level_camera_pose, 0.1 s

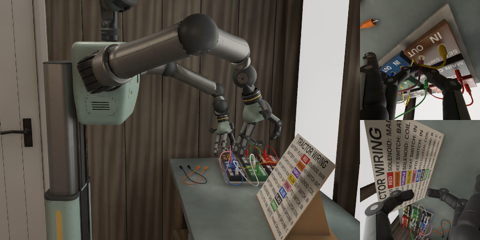R 287 311 1246, 37 93 6, -90 37 -24, 22, tips 0 -20 129, 23 102 129, 0 19 131, -23 102 129. L 254 523 1928, 20 94 -26, 68 6 73, 4, tips 0 12 144, 23 -88 140, 0 -9 146, -23 -78 145. Base. Camera 606, 0 19 98, 100 -1 0
R572578561537593506410537476022t500500500i500500500m500500500r500500500 L563631732520594474568506573004t500500500i500500500m500500500r500500500 B500500500

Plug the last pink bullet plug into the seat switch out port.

Rt500499500r500500501 L564632732520594474568506573000t500473484m500538474r500499499
